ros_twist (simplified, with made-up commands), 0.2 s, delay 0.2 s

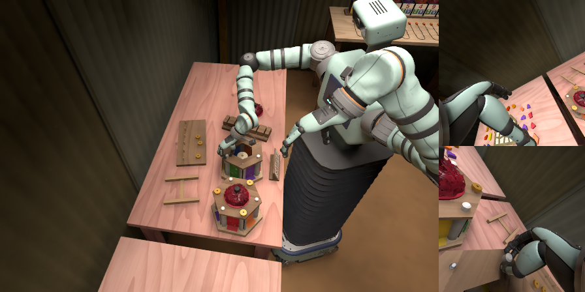R 493 -74 1019, -2 3 -100, 100 -2 -2, 15, tips 12 24 104, 20 52 106, 5 52 106. L 422 344 1529, 0 0 -100, -100 0 0, 81, tips 13 10 103, 18 -89 104, 3 -90 105. Base. Camera 684 683 1987, -13 -64 -76, -97 24 -3

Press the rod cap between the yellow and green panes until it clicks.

right_twist: {linear: {x: -0.005, y: -0.001, z: 0.064}, angular: {x: 0.00, y: 0.00, z: 0.00}}
right_gripper: {position: 0.026}
right_thumb: {thumb_x: 0.000, thumb_y: 0.000, thumb_z: 0.000}
right_index: {index_x: 0.000, index_y: 0.000, index_z: 0.000}
right_middle: {middle_x: 0.005, middle_y: -0.001, middle_z: 0.000}
left_twist: {linear: {x: 0.000, y: 0.000, z: 0.000}, angular: {x: 0.00, y: 0.00, z: 0.00}}
left_gripper: {position: 0.081}
left_thumb: {thumb_x: 0.000, thumb_y: 0.000, thumb_z: 0.000}
left_index: {index_x: 0.000, index_y: 0.000, index_z: 0.000}
left_middle: {middle_x: 0.000, middle_y: 0.000, middle_z: 0.000}
cmd_vel: {linear: {x: 0.000, y: 0.000}, angular: {z: 0.00}}
